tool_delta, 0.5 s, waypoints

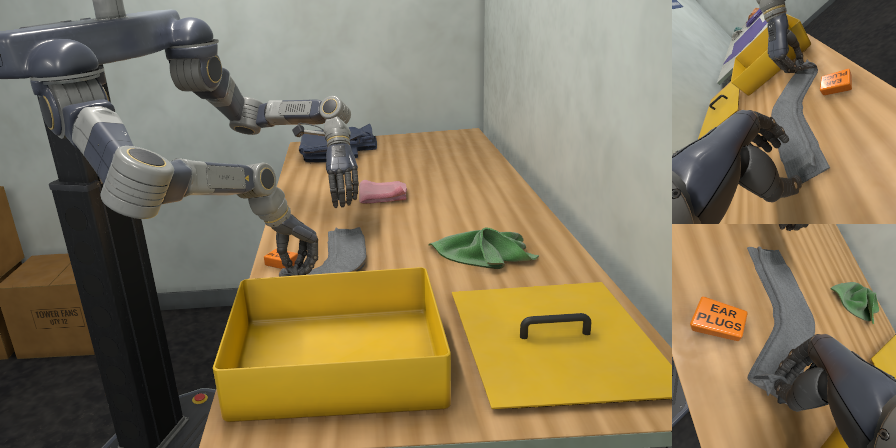R -141 594 1220, -15 98 -11, 80 19 57, 0, tips 16 43 122, 21 57 125, 4 56 125, -13 53 122, -28 55 109. L -39 540 1501, 0 100 -7, -4 7 100, 49, tips 15 -15 124, 21 -79 125, 4 -79 125, -12 -80 122, -28 -82 110. Base. Camera 639, -3 38 93, 100 8 0

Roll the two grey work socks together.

R501524505525500496500t500507497i500494498m500498499r500500500l500500500 L500500500500500500499t500499500i500500500m500500500r500500500l500500500 B500500500
